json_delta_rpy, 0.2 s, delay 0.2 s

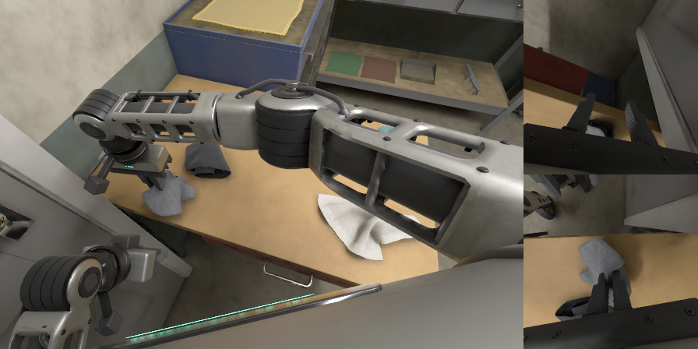R 419 168 878, 0 0 -100, 31 95 0, 8. L 281 192 833, 39 -12 -91, 29 96 0, 46. Base. Head -12 57. Camera 108 -14 1338, 53 -11 -84, -20 -98 0

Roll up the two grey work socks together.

{"right": {"position": {"x": -0.2, "y": -0.9, "z": -0.3}, "rotation": {"roll": 0.5, "pitch": -0.1, "yaw": -0.3}, "grip": 0.05}}
